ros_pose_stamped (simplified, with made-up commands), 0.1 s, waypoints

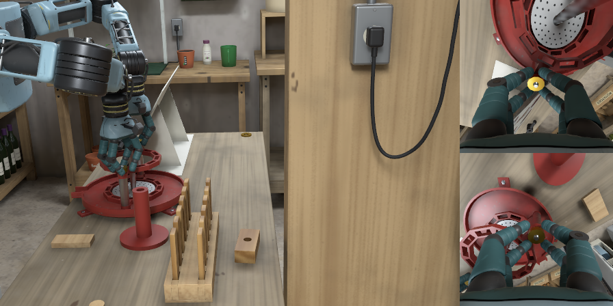R 337 -98 135, 0 0 -100, -79 -62 -1, 16, tips 18 -17 131, 19 16 131, -19 14 131, -19 -16 131. L 380 112 136, 0 0 -100, -97 -23 0, 6, tips 18 11 131, 19 -11 131, -19 -13 131, -19 12 131. Base. Camera 387 -1365 596, 16 93 -33, 98 -18 -3
right_pose: {position: {x: 0.3370, y: -0.0980, z: 0.1355}, orientation: {x: -0.899, y: 0.438, z: -0.001, w: 0.003}}
right_gripper: {position: 0.0162}
right_thumb: {thumb_x: 0.0182, thumb_y: -0.0169, thumb_z: 0.1308}
right_index: {index_x: 0.0186, index_y: 0.0156, index_z: 0.1312}
right_middle: {middle_x: -0.0186, middle_y: 0.0145, middle_z: 0.1314}
right_ring: {ring_x: -0.0186, ring_y: -0.0159, ring_z: 0.1311}
left_pose: {position: {x: 0.3803, y: 0.1122, z: 0.1362}, orientation: {x: -0.784, y: 0.621, z: 0.002, w: 0.000}}
left_gripper: {position: 0.0057}
left_thumb: {thumb_x: 0.0183, thumb_y: 0.0106, thumb_z: 0.1311}
left_index: {index_x: 0.0186, index_y: -0.0113, index_z: 0.1310}
left_middle: {middle_x: -0.0186, middle_y: -0.0125, middle_z: 0.1315}
left_ring: {ring_x: -0.0186, ring_y: 0.0120, ring_z: 0.1312}
base: {forward: 0.0000, left: 0.0000, turn_left: 0.000}

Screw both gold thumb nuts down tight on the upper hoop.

right_pose: {position: {x: 0.3369, y: -0.0982, z: 0.1362}, orientation: {x: -0.897, y: 0.442, z: 0.000, w: 0.002}}
right_gripper: {position: 0.0059}
right_thumb: {thumb_x: 0.0182, thumb_y: -0.0117, thumb_z: 0.1308}
right_index: {index_x: 0.0186, index_y: 0.0092, index_z: 0.1312}
right_middle: {middle_x: -0.0186, middle_y: 0.0069, middle_z: 0.1314}
right_ring: {ring_x: -0.0186, ring_y: -0.0096, ring_z: 0.1311}
left_pose: {position: {x: 0.3801, y: 0.1124, z: 0.1363}, orientation: {x: -0.780, y: 0.625, z: 0.002, w: 0.000}}
left_gripper: {position: 0.0000}
left_thumb: {thumb_x: 0.0183, thumb_y: 0.0047, thumb_z: 0.1311}
left_index: {index_x: 0.0186, index_y: -0.0049, index_z: 0.1310}
left_middle: {middle_x: -0.0186, middle_y: -0.0128, middle_z: 0.1303}
left_ring: {ring_x: -0.0186, ring_y: 0.0114, ring_z: 0.1305}
base: {forward: 0.0002, left: 0.0001, turn_left: 0.000}
